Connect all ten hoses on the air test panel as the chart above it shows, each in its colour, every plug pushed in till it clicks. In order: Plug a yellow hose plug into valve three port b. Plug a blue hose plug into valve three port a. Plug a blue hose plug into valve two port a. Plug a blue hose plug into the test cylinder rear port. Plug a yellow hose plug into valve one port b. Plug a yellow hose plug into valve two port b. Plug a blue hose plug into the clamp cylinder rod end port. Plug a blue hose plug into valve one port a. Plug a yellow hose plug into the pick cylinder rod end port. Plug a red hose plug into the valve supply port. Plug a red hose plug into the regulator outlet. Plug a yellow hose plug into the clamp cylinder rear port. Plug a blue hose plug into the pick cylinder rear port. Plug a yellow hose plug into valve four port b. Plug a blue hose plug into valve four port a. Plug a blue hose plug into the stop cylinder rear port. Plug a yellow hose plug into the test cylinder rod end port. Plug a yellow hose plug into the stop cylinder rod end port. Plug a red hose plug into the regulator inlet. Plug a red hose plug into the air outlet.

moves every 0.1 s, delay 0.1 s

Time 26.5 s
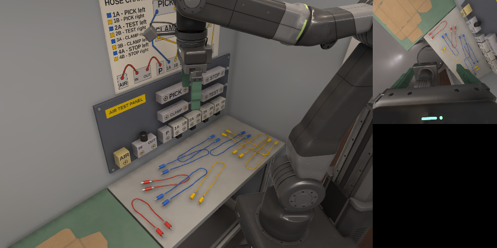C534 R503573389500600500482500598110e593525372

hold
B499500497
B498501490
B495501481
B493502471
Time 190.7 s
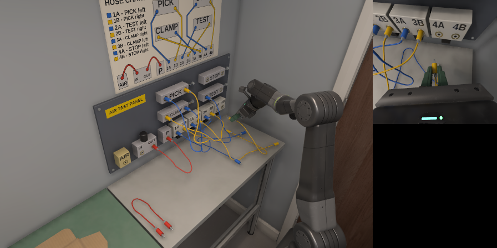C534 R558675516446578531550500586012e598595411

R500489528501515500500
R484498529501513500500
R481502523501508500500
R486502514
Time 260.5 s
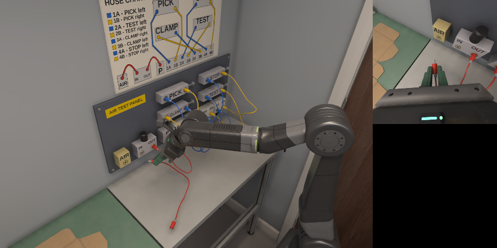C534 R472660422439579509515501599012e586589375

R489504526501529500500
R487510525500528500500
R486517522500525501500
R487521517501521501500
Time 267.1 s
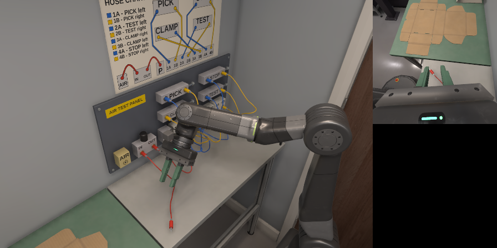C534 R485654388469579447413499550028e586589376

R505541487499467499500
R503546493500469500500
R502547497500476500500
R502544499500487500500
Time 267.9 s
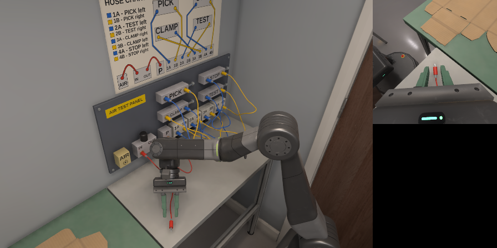C534 R487687383502578438400501497028e561598382

hold
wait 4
R501503499
R502508499501499500500
R502516499
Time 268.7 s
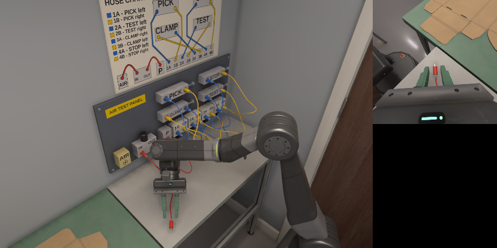C534 R487688383502578438400500497028e560599383

R501520499
R501517499500500501500
R501511500
R501505500
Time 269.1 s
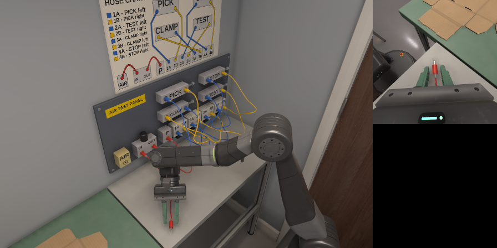C534 R487696382503579438400500496028e558600383

hold
R501500500500500500472
hold
hold
hold
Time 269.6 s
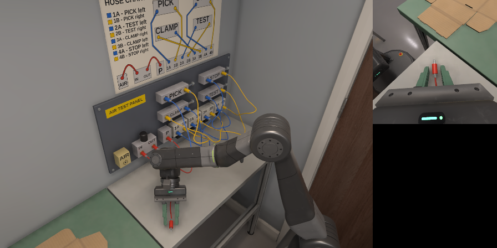C534 R487697382502579438400500496028e557601383

hold
R501500499
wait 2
R501493499
R501484500500503500500
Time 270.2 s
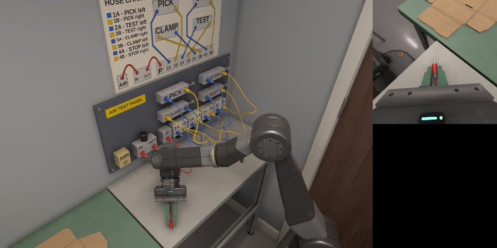C534 R487697382502579438400500496013e557601384

R499472502500511500500
R495464506500520500500
R490464512500528500500
R486468517500533501500
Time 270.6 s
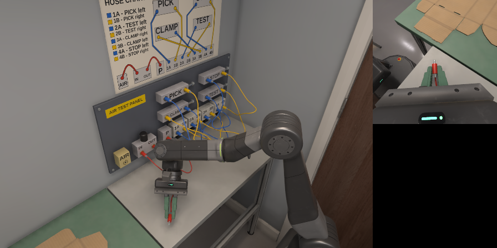C534 R486687383493579439401500513013e565597382

R483472519500536501500
R483475520500536500500
R483478520500536500500
R482480520500536500500
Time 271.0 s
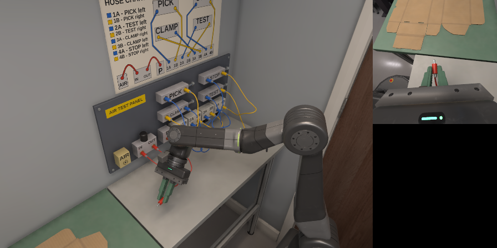C534 R478674392463579451421500561013e577592379

R482481520501536500500
R483482520501536500500
R484484519501534501500
R484486518501532501500
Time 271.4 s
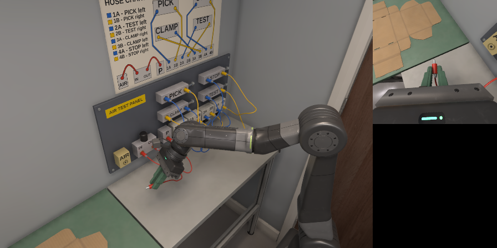C534 R470666401443579478464501593013e584589375

R484489518500530500500
R483490518500529500500
R482492519501528500500
R482495520501528501500
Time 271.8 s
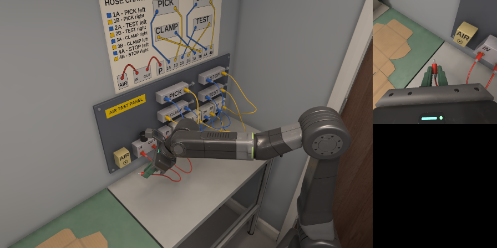C534 R464661408439579502505501600013e582589373

R480500523500530501500
R478506525500531500500
R478517523500529500500
R481524520501524501500
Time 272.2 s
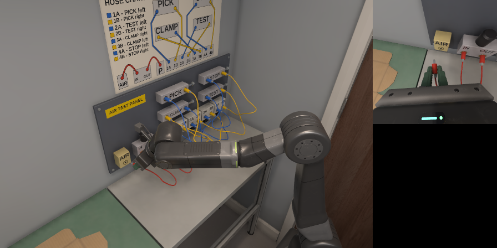C534 R455660417446579529547500588013e570593373

R487521515501514501500
R492514509500505501500
R498506504
R501502501500500500500
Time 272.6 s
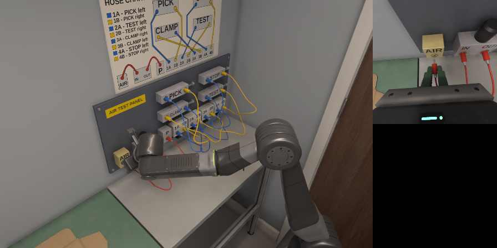C534 R447670426456579544571500571013e558599375

R502499500
hold
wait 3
R500499501
R499498502500501500500
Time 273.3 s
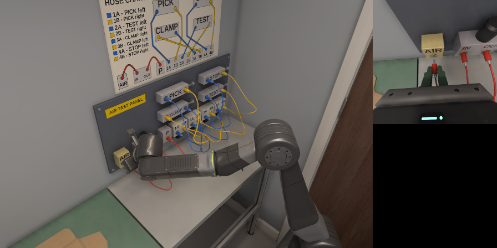C534 R447670426456579544571500571013e557600375

R498498503
R498499503
R498499504
R498499504
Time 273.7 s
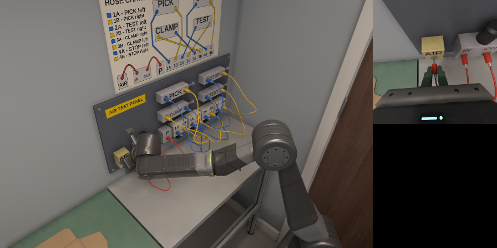C534 R446670427457579544571500570013e556600375

R498499504
R498499503
R497499503
R497499504
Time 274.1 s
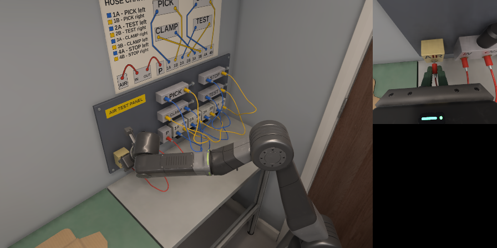C534 R445670429457579544571500570013e554601376

R496499504
R496499505
R495499506
R494499506
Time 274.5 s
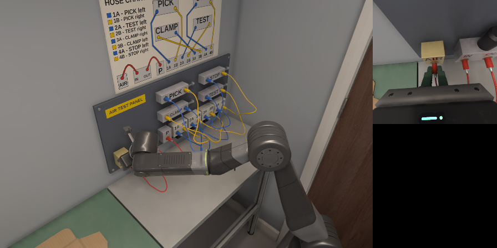C534 R444670429458579544572500570013e553602376

R495499506
R494499506
R500500501500500500500
R500500501501500501500
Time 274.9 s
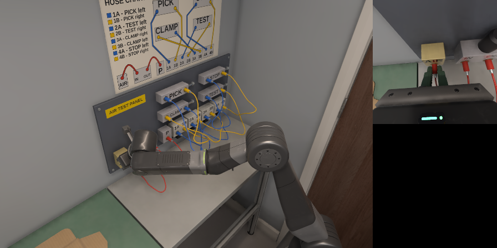C534 R443670430458580543571499570013e552603377

hold
R500499501500500501500
hold
hold
R501499500500500500500
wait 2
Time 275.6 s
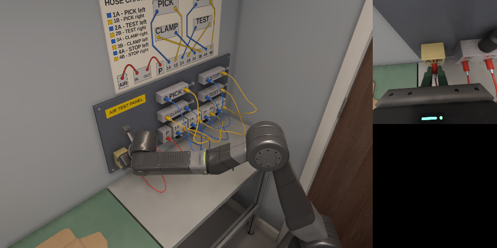C534 R443670430458579544572499570013e552603377

hold
hold
R501499500500500500516
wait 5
R503497498500500501500
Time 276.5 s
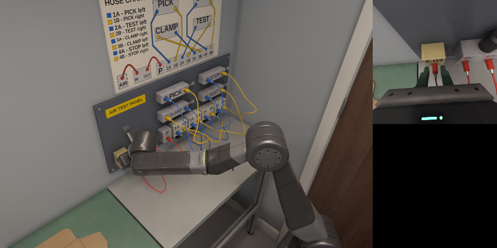C534 R443670430458579544572499570029e552603377

R506493495
R513487489
R521481481
R531477474
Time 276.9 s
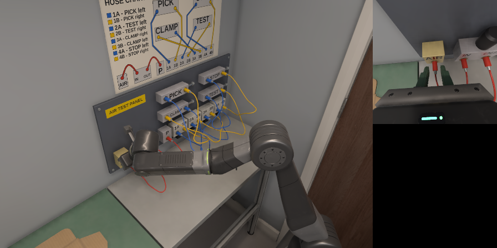C534 R445668428457579544572500570029e556600375

R540477470
R547481471499500499500
R552486474498500498500
R553487482497500497500
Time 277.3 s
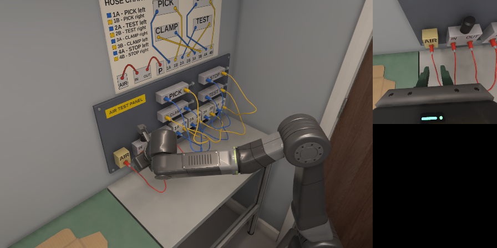C534 R462659415457579544571500570029e574592370

R552482495497500497500
R549476508497500497500
R546470519497500497500
R541466527497500497500
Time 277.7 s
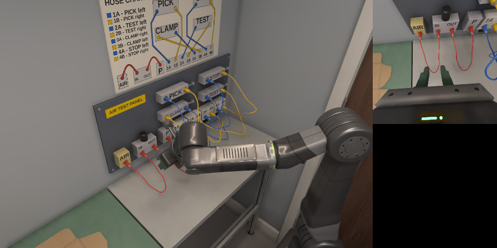C534 R484651412460582540571500570029e595587369

R536464532497500497500
R533464535497500497500
R531463537497500497500
R530463538497500497500
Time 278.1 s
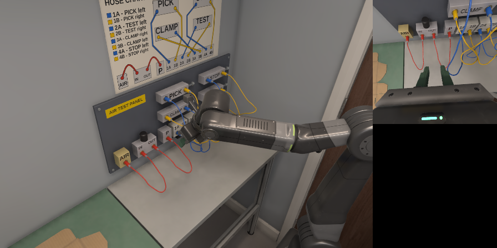C534 R500636425463585536571501571029e607586368

R529463538498500497500
R529463538498500497540
R529464538498501497540
R527467536498501497540
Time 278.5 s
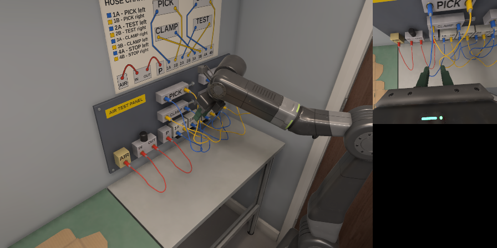C534 R513619441466588532570501571029e606586369

R524470532499500498540
R519479525499500499540
R513489517500500499540
R507496509500500499540
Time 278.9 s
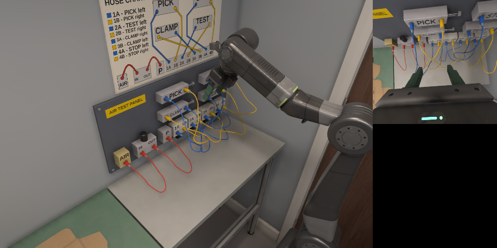C534 R523608454469590530571501571062e601586374

R503499503500501500529
hold
hold
hold
